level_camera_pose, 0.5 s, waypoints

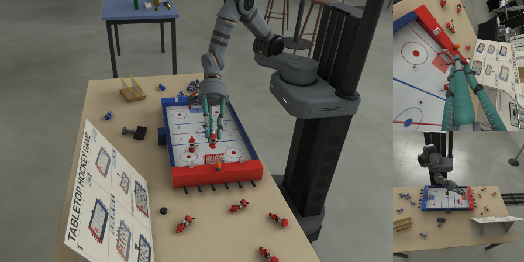R 62 616 901, -2 55 -84, 23 -81 -54, 29. Base. Camera 739, 1 55 83, 100 -1 0
R515654475498555416523419446029 B500500500

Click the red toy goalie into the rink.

R515665477497555417515418445025
